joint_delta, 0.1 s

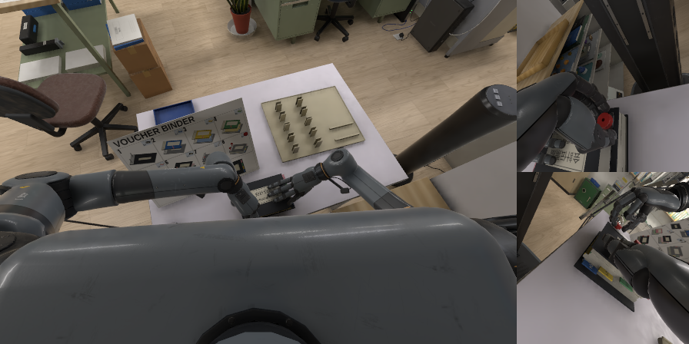R joints -1 34 -30 68 -87 69 58, 323 -156 726, -3 24 -97, -25 94 24, 28, tips 58 103 74, 33 142 97, 6 153 102, -22 145 97. L joints 32 44 -82 113 74 -58 -71, 249 35 786, -1 2 -100, 74 67 0, 30, tips 17 -24 123, 26 -70 125, 6 -70 125, -13 -40 66. Torso joints 771. Base. Head -4 68. Camera 105 -3 1500, 38 -3 -93, -7 -100 0

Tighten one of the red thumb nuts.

R502505488508466474528485t500500500i500498502m500477519r500500500 L376563544563314635764492t500496500i500505500m500506500r500500500
